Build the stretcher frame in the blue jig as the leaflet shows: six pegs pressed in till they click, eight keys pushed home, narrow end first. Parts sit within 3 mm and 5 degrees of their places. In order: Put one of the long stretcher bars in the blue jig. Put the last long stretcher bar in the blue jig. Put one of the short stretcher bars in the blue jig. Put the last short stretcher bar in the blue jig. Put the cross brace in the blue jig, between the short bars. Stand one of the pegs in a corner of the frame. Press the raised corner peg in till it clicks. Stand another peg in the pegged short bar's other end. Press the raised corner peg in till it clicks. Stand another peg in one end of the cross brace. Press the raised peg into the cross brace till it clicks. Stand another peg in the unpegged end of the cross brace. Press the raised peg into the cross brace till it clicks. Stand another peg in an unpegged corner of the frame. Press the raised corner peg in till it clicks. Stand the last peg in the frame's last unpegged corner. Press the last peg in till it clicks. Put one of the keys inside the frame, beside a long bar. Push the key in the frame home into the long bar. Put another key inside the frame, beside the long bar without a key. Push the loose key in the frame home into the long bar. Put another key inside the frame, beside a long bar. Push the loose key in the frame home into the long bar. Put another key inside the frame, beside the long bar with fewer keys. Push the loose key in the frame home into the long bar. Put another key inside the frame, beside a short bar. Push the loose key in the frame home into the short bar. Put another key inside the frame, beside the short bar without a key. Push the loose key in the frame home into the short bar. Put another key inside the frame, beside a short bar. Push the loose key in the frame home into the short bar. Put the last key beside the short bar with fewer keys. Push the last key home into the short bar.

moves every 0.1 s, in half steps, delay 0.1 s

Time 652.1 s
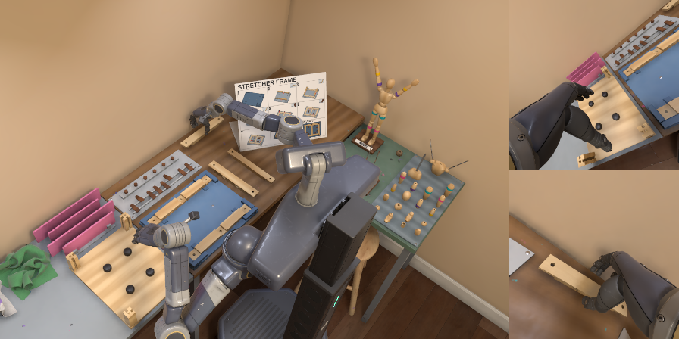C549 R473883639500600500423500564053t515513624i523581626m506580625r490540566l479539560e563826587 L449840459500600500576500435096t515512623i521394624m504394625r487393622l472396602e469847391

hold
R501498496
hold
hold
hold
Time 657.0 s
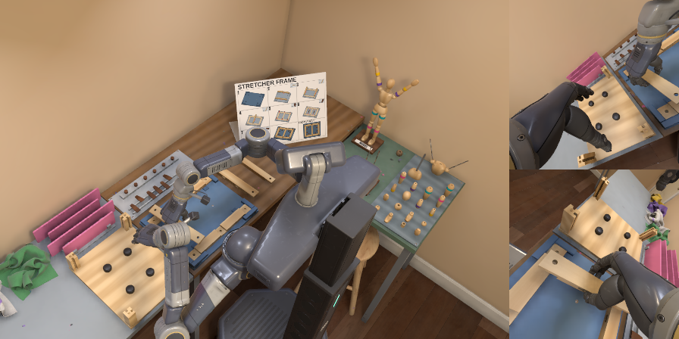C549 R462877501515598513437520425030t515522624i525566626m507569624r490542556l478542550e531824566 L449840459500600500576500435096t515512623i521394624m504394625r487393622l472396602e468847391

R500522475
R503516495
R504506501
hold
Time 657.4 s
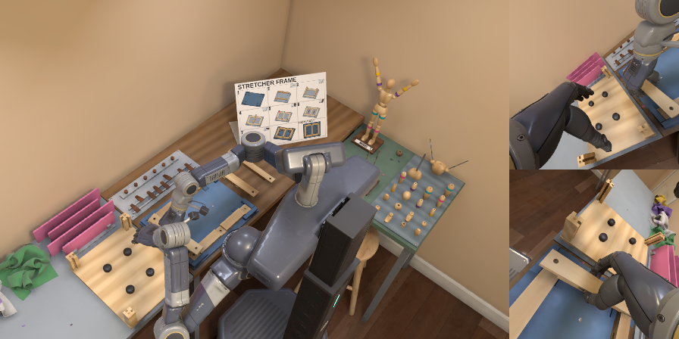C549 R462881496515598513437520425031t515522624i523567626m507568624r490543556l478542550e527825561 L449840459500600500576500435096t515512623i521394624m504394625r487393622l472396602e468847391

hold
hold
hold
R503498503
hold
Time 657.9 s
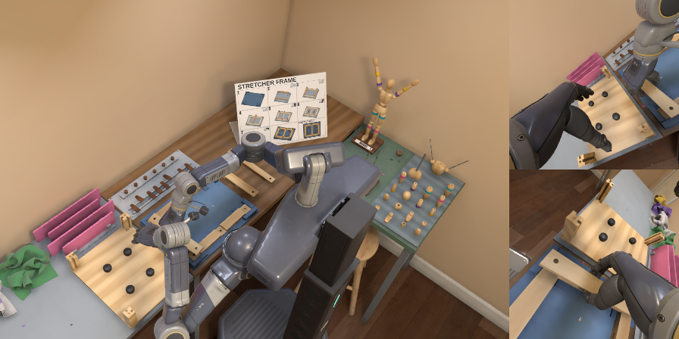C549 R462881496515598513437520425031t515522624i523567626m507568624r490543556l478542550e527825561 L449840459500600500576500435096t515512623i521394624m504394625r487393622l472396602e468847391

hold
R502498500
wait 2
R502498499502504509500
R503500497503508513500
R503506497502506509500
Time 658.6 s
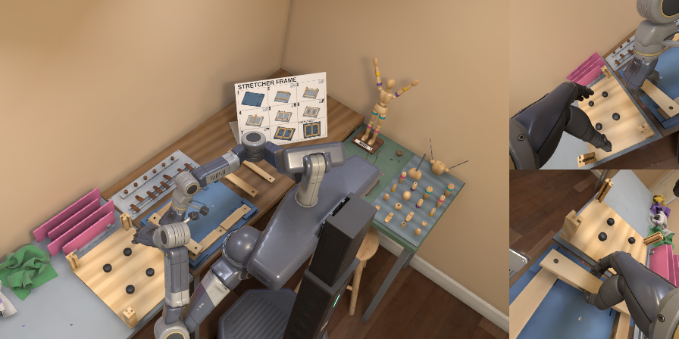C549 R461881496513598513436518426031t515522624i523567626m507568624r490543556l478542550e528825562 L449840459500600500576500435096t515512623i521394624m504394625r487393622l472396602e468847391

R502512500
R501512502
R500508502
R497504503
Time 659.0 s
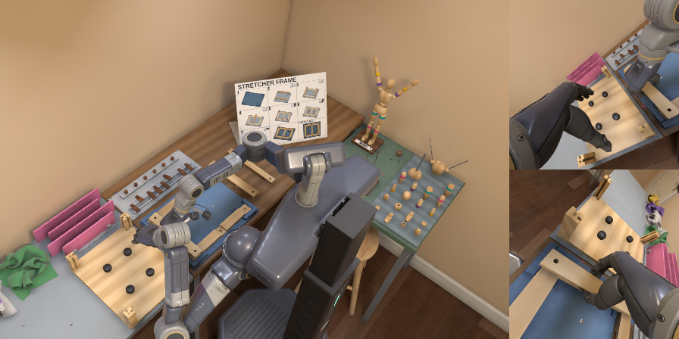C549 R461883496510599514433517427031t516522624i523567626m507568624r490543556l478542550e528826563 L449840459500600500576500435096t515512623i521394624m504394625r487393622l472396602e468847391

R496500507
R499502506503498505500
R500506498504498507500
R500504494t502524493i499482494
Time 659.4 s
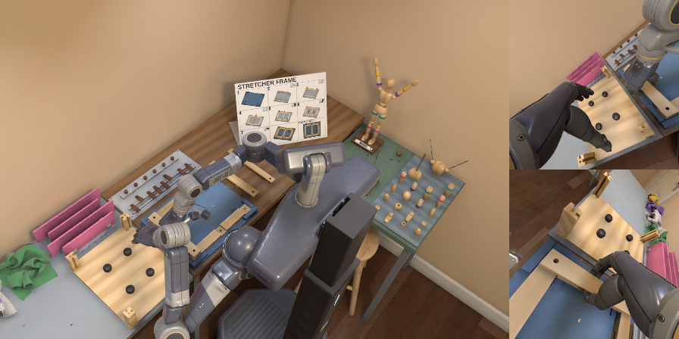C549 R460884497508599515434516427031t516522624i523567626m507568624r490543556l478542550e529827563 L449840459500600500576500435096t515512623i521394624m504394625r487393622l472396602e468847391

R497502489
R498502491492500506500e507506506
R503502497486500513500
R508506502482500516500
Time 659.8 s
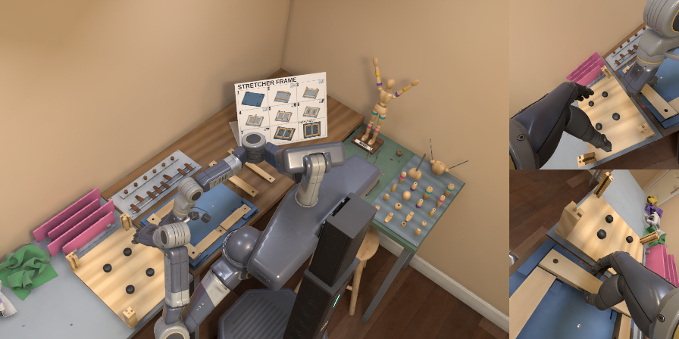C549 R459886495505599514433514427031t516521624i524566626m507567624r490543556l478542550e529827562 L449840459500600500576500435096t515512623i521394624m504394625r487393622l472396602e468847391

R509510504479500517500
hold
R504502501
R502502500500498500500
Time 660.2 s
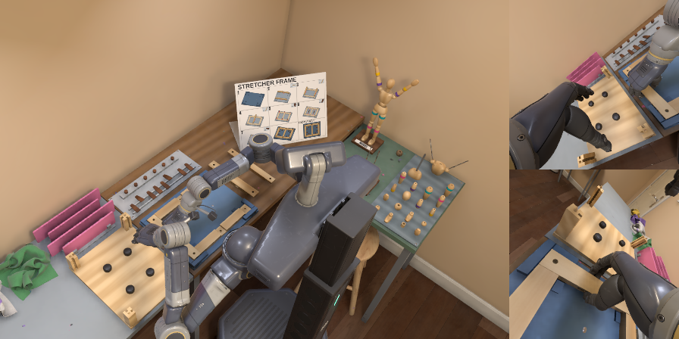C549 R460887496494600502432498427030t516521624i525566626m507568624r490543556l478542550e536834568 L449840459500600500576500435096t515512623i521394624m504394625r487393622l472396602e469847391

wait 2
Rt501519496i498487496m499497499
Rt500506499i499496499m500499500
R504502501t500499500i500501500m500501500
Rt500498500i500502500m500502500
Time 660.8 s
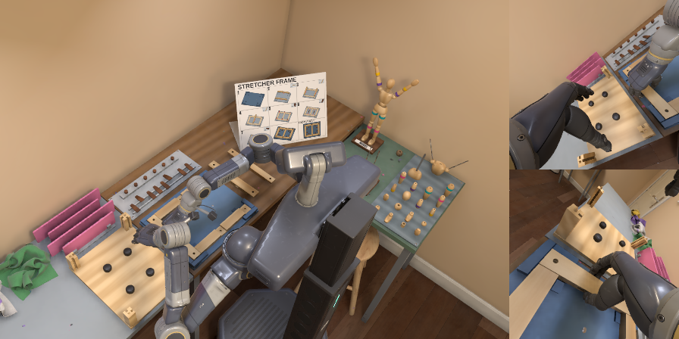C549 R460887496494600502433498426032t516520624i524567626m507568624r490543556l478542550e536834568 L449840459500600500576500435096t515512623i521394624m504394625r487393622l472396602e469847391

R504502501t500497500i500503500m500503500
Rt500496500i500504500m500504500
Rt500489500i500515499m500510501r500498504l500498504
Rt499488500i500513499r500499503l501497504
Rt499489500r500498507l500499504
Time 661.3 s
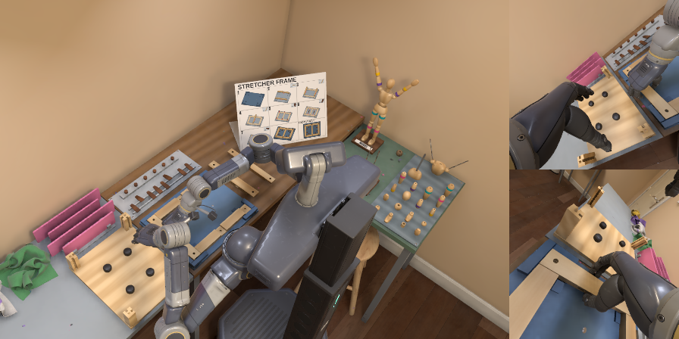C549 R460887496494600502433498426042t516517624i525573626m507574624r490542557l478542551e536834568 L449840459500600500576500435096t515512623i521394624m504394625r487393622l472396602e469847391

Rt499493500i499501500m500503500r500500504l501500502
Rr500500504l500500502
Rr500500502
R505500503t500499500r500500502l500500502
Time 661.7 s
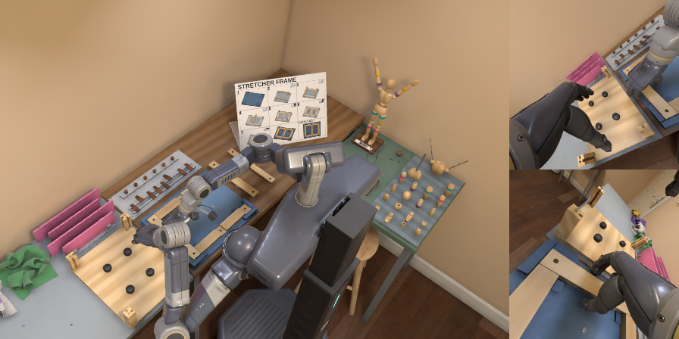C549 R460887496494600502433498426058t515508624i524581625m507581625r490541563l478540556e536834568 L449840459500600500576500435096t515512623i521394624m504394625r487393622l472396602e469847391

Rr500500502
R505498503t500501500r500500502l501500502
Rr500499501
R504496501t501502500
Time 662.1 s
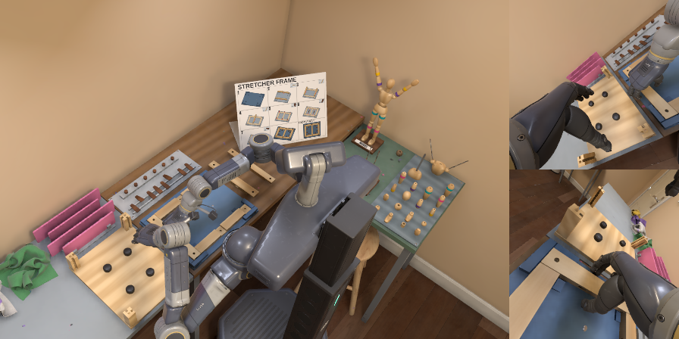C549 R460887496495600502433498426058t515508624i524581625m507581625r490541566l478540558e536834568 L449840459500600500576500435096t515512623i521394624m504394625r487393622l472396602e468847391

R502488500t501505500l500500501
R502478500
R502470499t500503500
R507466506
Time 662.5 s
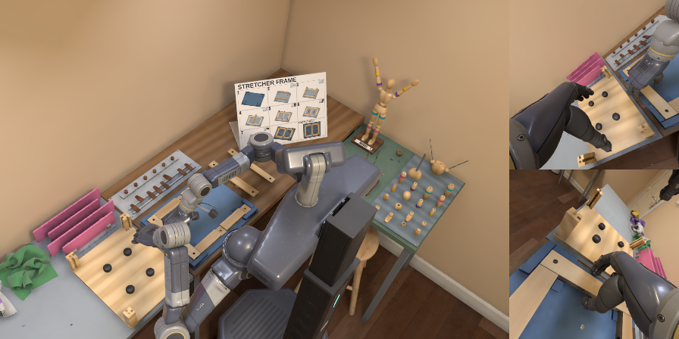C549 R460885496495600502433498426055t515511624i524581625m507581625r490540566l478540559e536833569 L449840459500600500576500435096t515512623i521394624m504394625r487393622l472396602e469847391

R526466535500500498500e526482529
R547470569499500498500e555486551
R561484594499498498500e580500559
R569494604e594512554
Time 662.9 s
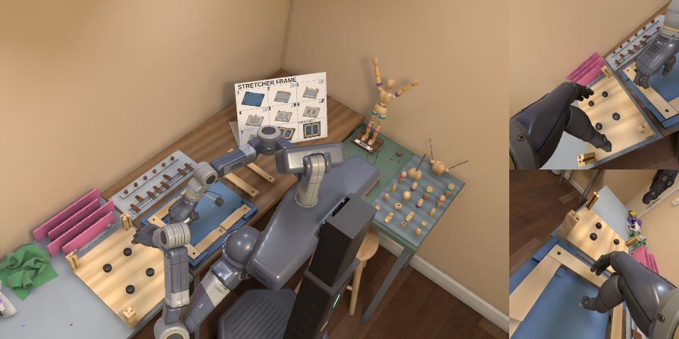C549 R465878504495600502433498426054t515512624i524581625m507581625r490540566l478540559e542830575 L449840459500600500576500435096t515512623i521394624m504394625r487393622l472396602e468847391

R570498606499498498500e603514548
R570500606e604512538
R570500606501498496500e600514527
R570500606501498496500e595512517
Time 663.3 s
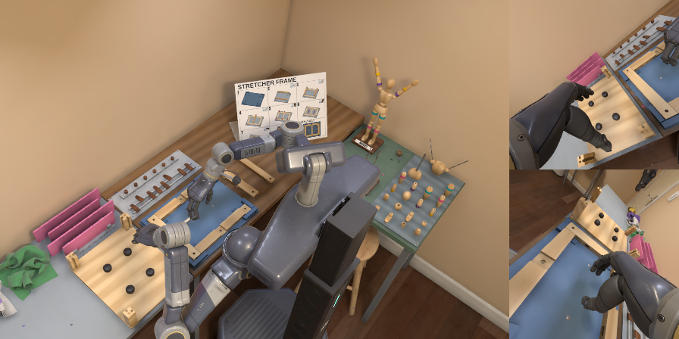C549 R482877530496600501434498425054t515512624i524581625m507581625r490540566l478540559e565832586 L449840459500600500576500435096t515512623i521394624m504394625r487393622l472396602e469847391

R570502608499498496500e594508511
R570500608e587504505
R570498608499498498500e579504499
R569500606e567500496
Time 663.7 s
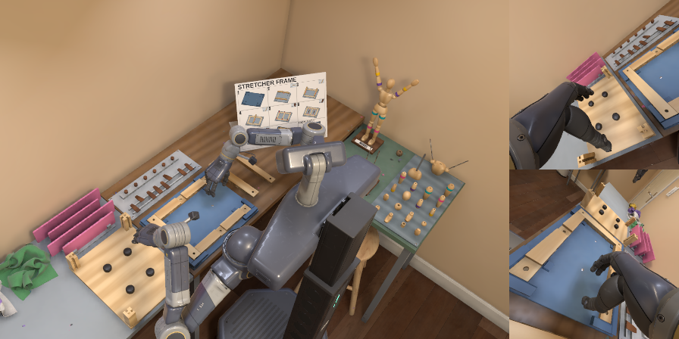C549 R496877551498600500434499425054t515512624i524581625m507581625r490540566l478540559e586834589 L449840459500600500576500435096t515512623i521394624m504394625r487393622l472396602e469847391

R564506598501498496500
R557512586501498496500
R535522552
R514528520
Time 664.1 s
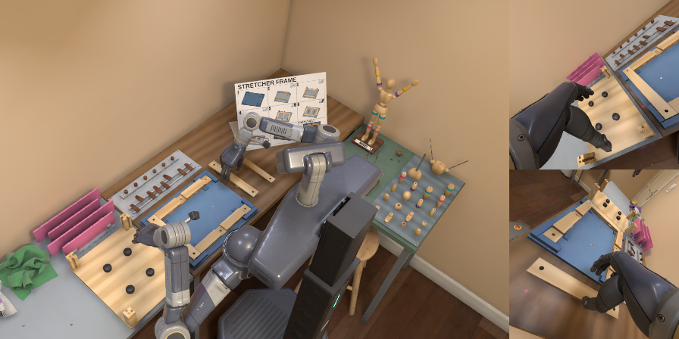C549 R510878573500600500435500424054t515512624i524581625m507581625r490540566l478540559e600836587 L449840459500600500576500435096t515512623i521394624m504394625r487393622l472396602e469847391

R503518503
R500506498
hold
hold
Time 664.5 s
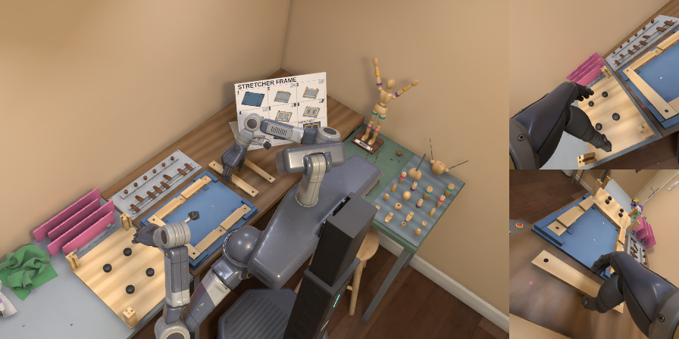C549 R511883576500600500436500424054t515512624i524581625m507581625r490540566l478540559e601838586 L449840459500600500576500435096t515512623i521394624m504394625r487393622l472396602e468847391

hold
hold
hold
R500498498
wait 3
R500502500t500505500i500495500m500495500
R500504500500498500500
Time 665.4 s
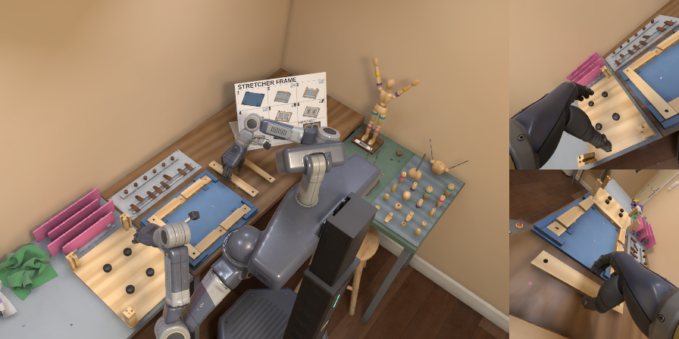C549 R511882575500600500436500424054t515512624i524581625m507581625r490540566l478540559e600838586 L449840459500600500576500435096t515512623i521394624m504394625r487393622l472396602e468847391

R500508500t500505500i500495500m500495500e498498501
R500512498t500501500i500499500m500499500e500500500
R502516499t500509499i500496499m500496499r500500499l501500499
R502520499t500502500i500498500m500499500r500501500l501499500
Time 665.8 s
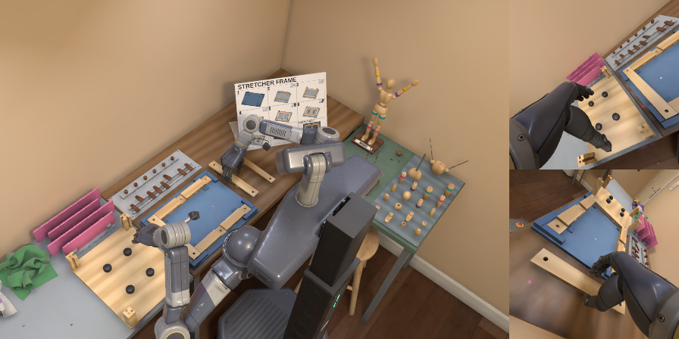C549 R511885575500600500436500423043t515517624i524576625m507576625r490540566l478540559e600838586 L449840459500600500576500435096t515512623i521394624m504394625r487393622l472396602e468847391

R502520500t500511498i500494499m499494499r500500498l500500499
R502520500t500497501i500501501m500501501r500500501l500500501
R500514498l500500501
Rt500495501m500503501
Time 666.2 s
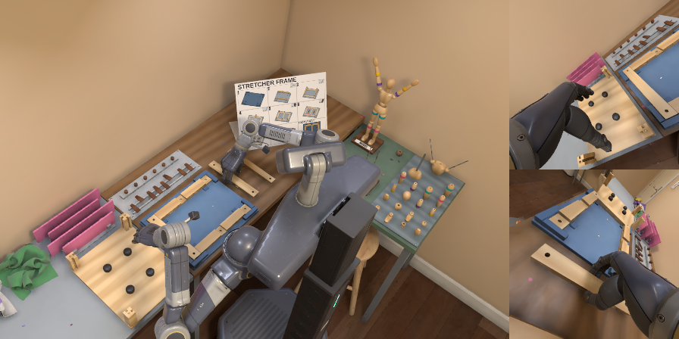C549 R511889575500600500436500423034t515523624i524572625m506572625r490540565l479539559e600840585 L449840459500600500576500435096t515512623i521394624m504394625r487393622l472396602e469847391

Ri500501500m500501500
hold
Rt500505500i500495500m500496500
Rt500506500i500494500m500495500
R502500500i500494500m500495500
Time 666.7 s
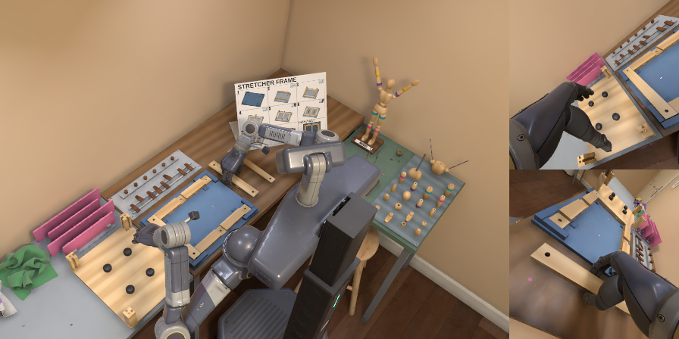C549 R511890575500600500436500423040t515519625i524574626m506574625r490540566l479539560e600841585 L449840459500600500576500435096t515512623i521394624m504394625r487393622l472396602e469847391

Rt500501500i500498500m500495500
Rt500505499i500496499m500498499
Rt501515496i499492498m500495498r500500497l500500498
Rt502525493i499489497m500491496
Rt502525493i498488497m499490497r500500497l501500497
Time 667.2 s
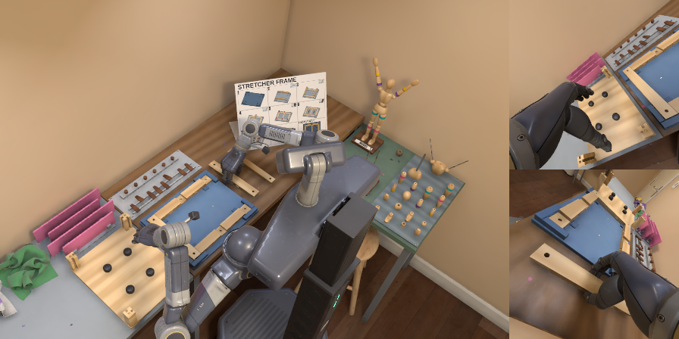C549 R511890576500600500436500423032t515523624i524569626m506570625r490540566l479539559e600841585 L449840459500600500576500435096t515512623i521394624m504394625r487393622l472396602e469847391

Rt502525493i498487497m499489497r500500497l501501497
R502492499r500500497
R502486499m500489496r500500497l500500498
R500478498r500500497l500500498
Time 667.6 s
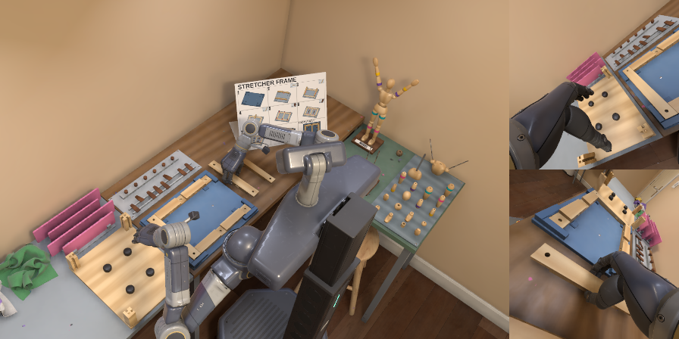C549 R511889575500600500436500423030t515524624i523569626m506570625r490540562l479540556e600841585 L449840459500600500576500435096t515512623i521394624m504394625r487393622l472396602e468847391

R501470496
R498454485495500503500r500501497l500501498e500482506
R491442469488502505500e499484506
R482456440483502510500e496506499
